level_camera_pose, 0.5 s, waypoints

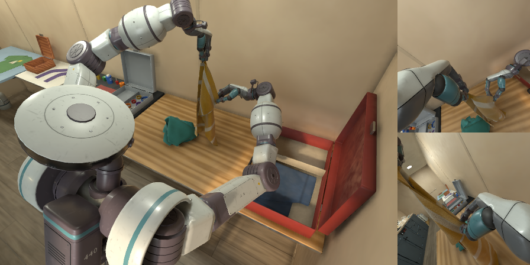R 78 680 1002, -88 43 -22, -24 0 97, 0, tips 22 53 150, 32 70 153, 6 66 151. L 4 439 1009, 0 100 0, -51 0 -86, 0, tips 23 -53 152, 30 -68 156, 5 -61 153. Base. Camera 1006, -3 67 74, 100 4 0
R519670501412543478476500597000t500500500i500500500m500500500 L501610502500600500449500414000t500500500i500500500m500500500 B500500500

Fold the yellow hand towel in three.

R521669499413545479477502597000t504529486i498477491m501493498 L501609502t503467484i498528487m501508495
